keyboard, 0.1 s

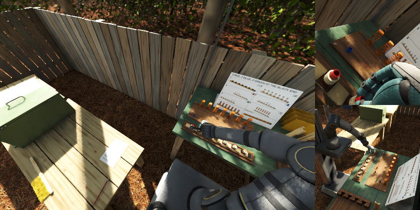R 300 666 335, 2 100 3, 51 -3 86, 4, tips 13 31 104, 20 47 105, 5 48 105. Base. Camera 725, 0 77 64, 100 0 0

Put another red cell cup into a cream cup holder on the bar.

> x3 thumb -1 -3 1 index 1 0 0 middle 0 2 1
